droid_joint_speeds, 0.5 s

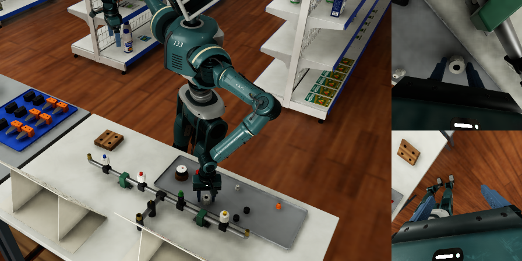R joints -11 113 36 129 -58 93 -131, 300 -296 1226, 0 0 -100, 0 -100 0, 110. L joints 81 104 -125 110 -105 48 -102, 207 511 867, 0 0 -100, 92 -39 0, 46. Torso joints 507. Base. Camera 721 1441 2127, -34 -68 -65, -90 44 1

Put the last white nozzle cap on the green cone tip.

[0.00, 0.00, 0.00, 0.00, 0.00, 0.00, 0.00, 0.00, 0.00, 0.00, 0.00, 0.00, 0.00, 0.00, 0.00, 0.81, 0.000, 0.000, 0.000, 0.000]
